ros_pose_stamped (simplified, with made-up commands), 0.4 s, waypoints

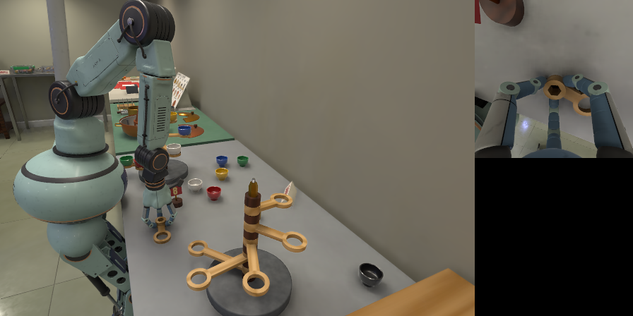R 166 -212 19, 3 14 -99, -15 -98 -14, 31, tips 0 -22 147, 22 12 147, -20 12 147. Base. Camera 54 -1020 595, 40 82 -40, 90 -43 2
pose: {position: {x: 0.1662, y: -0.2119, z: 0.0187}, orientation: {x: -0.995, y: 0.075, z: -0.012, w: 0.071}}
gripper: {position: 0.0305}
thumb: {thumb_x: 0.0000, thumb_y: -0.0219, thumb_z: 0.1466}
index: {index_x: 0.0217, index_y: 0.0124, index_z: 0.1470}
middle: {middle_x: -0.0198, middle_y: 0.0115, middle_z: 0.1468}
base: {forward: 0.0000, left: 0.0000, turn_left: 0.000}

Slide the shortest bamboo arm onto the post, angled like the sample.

pose: {position: {x: 0.1717, y: -0.2223, z: 0.0621}, orientation: {x: -0.997, y: -0.003, z: -0.049, w: 0.060}}
gripper: {position: 0.0131}
thumb: {thumb_x: 0.0000, thumb_y: -0.0096, thumb_z: 0.1414}
index: {index_x: 0.0054, index_y: 0.0033, index_z: 0.1388}
middle: {middle_x: -0.0036, middle_y: 0.0023, middle_z: 0.1386}
base: {forward: 0.0000, left: -0.0002, turn_left: 0.000}
